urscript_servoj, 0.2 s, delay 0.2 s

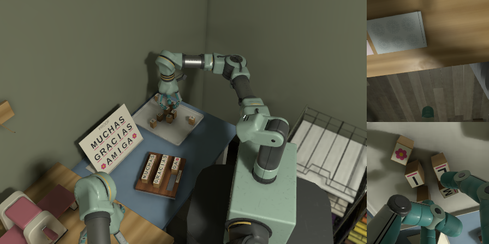R joints 92 74 -86 91 -126 118 47, 443 -494 78, -2 5 -100, -36 93 6, 35, tips 0 27 106, 22 12 147, -22 12 147. L joints 126 47 -100 111 -102 120 -67, 411 226 248, 0 0 -100, 0 -100 0, 142, tips 0 82 147, 71 -41 147, -71 -41 147. Torso joints 258. Base. Camera 119 580 1161, 16 -66 -73, -97 -23 0
servoj([1.6065, 1.2875, -1.5086, 1.5896, -2.1971, 2.0548, 0.8170]) # right
rq_move(192) # right
set_thumb([0.000, 0.027, 0.106]) # right
set_index([0.022, 0.012, 0.147]) # right
set_middle([-0.022, 0.012, 0.147]) # right
servoj([2.1965, 0.8129, -1.7381, 1.9388, -1.7817, 2.0878, -1.1607]) # left
rq_move(0) # left
set_thumb([0.000, 0.082, 0.147]) # left
set_index([0.071, -0.041, 0.147]) # left
set_middle([-0.071, -0.041, 0.147]) # left
set_torso([0.258])
set_base([0.000, 0.000, 0.0000])

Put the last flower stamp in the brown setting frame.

servoj([1.6070, 1.2938, -1.5330, 1.4291, -2.2330, 2.0109, 0.6143]) # right
rq_move(191) # right
set_thumb([0.000, 0.027, 0.105]) # right
set_middle([-0.022, 0.012, 0.146]) # right
set_base([0.000, 0.000, 0.0001])
